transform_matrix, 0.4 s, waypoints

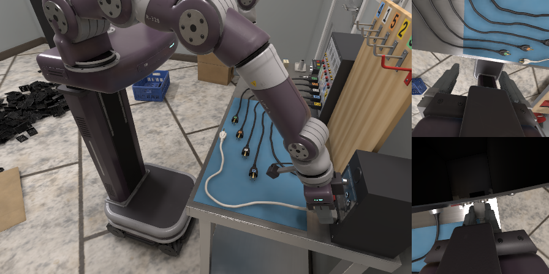R 681 -266 50, 44 1 -90, 3 -100 1, 23. L 376 180 178, -1 0 -100, 0 -100 0, 94. Base. Camera 509 -634 531, -24 72 -65, 95 32 0
right matrix: 0.900 0.028 0.435 0.681 0.028 -1.000 0.007 -0.266 0.435 0.006 -0.900 0.050; gripper: 0.023
left matrix: 1.000 0.000 -0.006 0.376 0.000 -1.000 0.000 0.180 -0.006 0.000 -1.000 0.178; gripper: 0.094
base: 0.000 0.000 0.000

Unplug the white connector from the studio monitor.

right matrix: 0.929 0.033 0.369 0.648 0.033 -0.999 0.008 -0.266 0.369 0.005 -0.930 0.039; gripper: 0.000
left matrix: 1.000 0.000 0.000 0.370 0.000 -1.000 0.000 0.181 0.000 0.000 -1.000 0.181
base: -0.001 0.000 -0.002
